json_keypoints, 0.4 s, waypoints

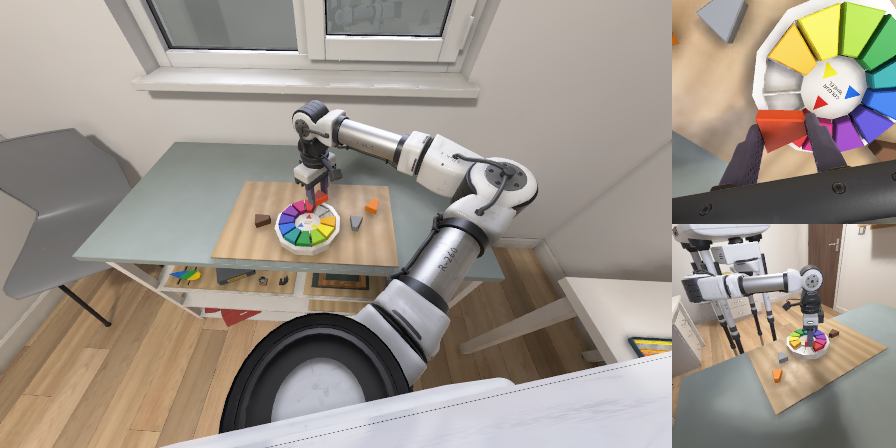R 716 -38 93, 1 0 -100, -66 75 0, 42. Camera 244 -12 554, 61 -10 -79, -16 -99 0
{"arm": {"points": [714.8, -38.3, 212.6, 736.1, -61.5, 92.7, 695.3, -14.5, 92.5]}}

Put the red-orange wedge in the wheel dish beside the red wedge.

{"arm": {"points": [709.2, -40.1, 202.7, 729.8, -58.9, 82.6, 688.6, -20.4, 82.8]}}
